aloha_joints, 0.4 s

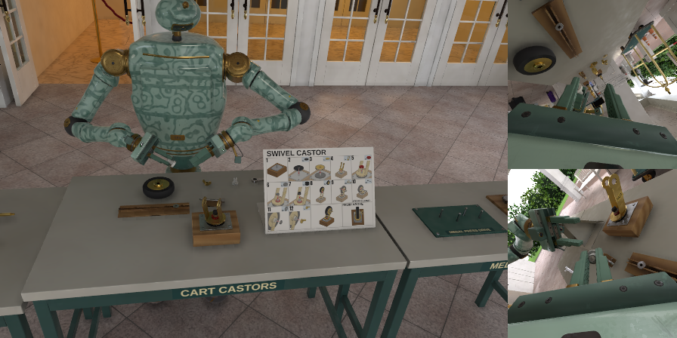R joints 16 37 -43 126 69 -40 -154, 371 -7 192, 36 89 -29, 66 -46 -59, 12. L joints 38 59 -56 127 83 -39 -54, 397 93 204, 33 -80 -50, 75 -10 65, 44. Torso joints 421. Base. Camera 1626 210 902, -86 7 -50, 5 100 6
[0.667, 1.024, -0.982, 2.221, 1.444, -0.675, -0.942, 0.40, 0.279, 0.651, -0.746, 2.198, 1.212, -0.697, -2.686, 0.11, 0.421, 0.000, 0.000, 0.000]

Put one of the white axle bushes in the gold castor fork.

[0.584, 1.010, -0.987, 2.224, 1.575, -0.547, -0.722, 0.40, 0.280, 0.653, -0.746, 2.196, 1.217, -0.691, -2.693, 0.00, 0.421, 0.000, 0.000, 0.000]
